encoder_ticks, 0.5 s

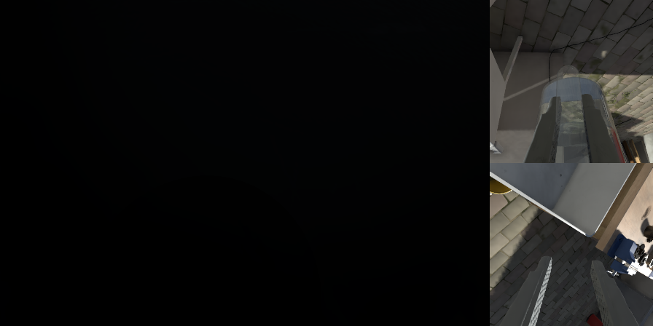R joints 97 -35 127 -21 -55 109, -100 -423 593, -36 -56 -75, -21 -73 65, 44. L joints -61 -6 79 -15 -42 28, 201 -75 453, 40 -36 -84, 66 75 -1, 22. Torso joints 620. Base. Camera -58 30 1730, 40 -21 -90, -20 -97 13
3154,1647,3498,1812,1420,3292,44,1354,1978,2943,1876,1566,2370,22,620,0,0,2048

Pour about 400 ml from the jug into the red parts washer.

3150,1647,3497,1808,1419,3297,44,1352,1973,2947,1868,1575,2377,0,620,73,121,2001
